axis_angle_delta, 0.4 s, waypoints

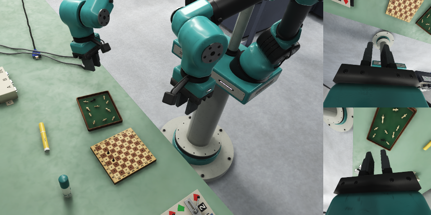R 679 -139 167, -8 22 -97, 94 33 -1, 20. L 651 270 296, 0 0 -100, 0 -100 0, 24. Camera 1081 552 807, -52 -44 -73, -73 67 12

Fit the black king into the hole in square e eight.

right position: 1.2 1.6 -5.2; rotation: 0.16 0.11 0.98 42.0; gripper: 1.2
left position: 0.0 0.0 0.0; rotation: -0.82 0.52 -0.22 0.2; gripper: 1.4
